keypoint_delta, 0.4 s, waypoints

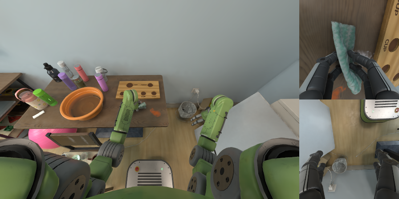R 391 696 306, 0 100 0, -100 0 1, 126, tips 18 -74 147, 18 74 147, -18 74 147, -18 -74 147. L -117 707 446, -1 95 30, -5 -30 95, 0, tips 19 2 146, 18 -13 146, -18 -8 147, -18 7 147. Base. Head 0 53. Camera 1482, 0 80 60, 100 0 0

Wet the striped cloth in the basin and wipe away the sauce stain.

R500500500 L500510498499498504499499504t499475483i500537477m500537475r500463474 B500500500
